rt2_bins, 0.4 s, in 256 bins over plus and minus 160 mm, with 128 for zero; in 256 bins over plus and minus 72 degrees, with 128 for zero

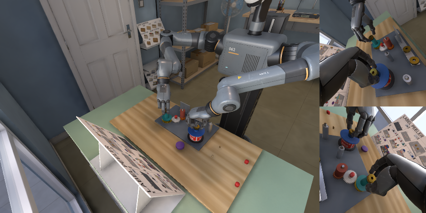R 569 -172 105, 0 -2 -100, 78 62 -1, 31, tips 17 23 123, 26 70 125, 6 71 124, -13 40 65. L 569 23 110, 0 1 -100, -27 96 1, 22, tips 17 -27 124, 25 -65 125, 6 -65 125, -13 -40 66. Base. Camera 1032 288 662, -52 -57 -64, -70 71 -6

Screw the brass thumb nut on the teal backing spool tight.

0 128 128 128 128 128 198 172 128 128 128 128 128 128 128 128 128 128 128 129 128 128 128 128 128 128 245 129 115 123 127 136 125 128 134 125 128 128 125 128 128 128
